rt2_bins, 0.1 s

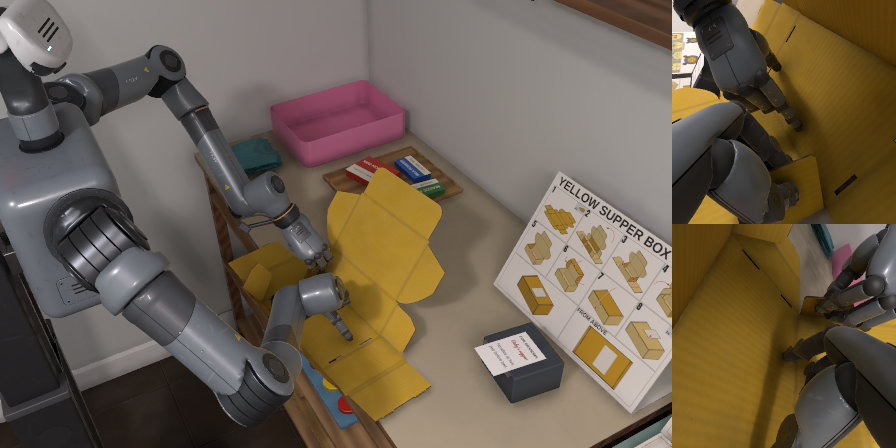R 504 -56 16, 37 -5 -93, 21 98 3, 74, tips 17 -14 121, 29 107 123, 6 44 75, -13 40 67. L 511 78 59, 35 18 -92, -16 98 13, 0, tips 15 -34 121, 24 -49 124, 6 -45 123, -13 -48 121. Base. Camera 39 -1065 1123, 34 72 -61, 88 -46 -6

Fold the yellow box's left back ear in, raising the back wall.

0 128 128 128 128 128 128 99 128 128 128 128 128 128 128 128 128 128 128 128 129 128 125 132 128 129 255 128 128 128 128 128 128 128 128 128 128 128 128 128 128 128
